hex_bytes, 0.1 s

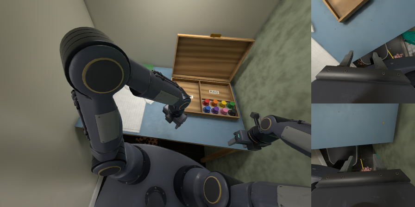R 399 584 141, 0 100 0, 99 0 -14, 60. L 88 585 257, 0 100 0, 68 0 -73, 61. Base. Head 17 57. Camera 706, 0 84 54, 100 0 0

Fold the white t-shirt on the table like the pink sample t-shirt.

80080580280080080074F7FD8067FA80080080072880080780A800800
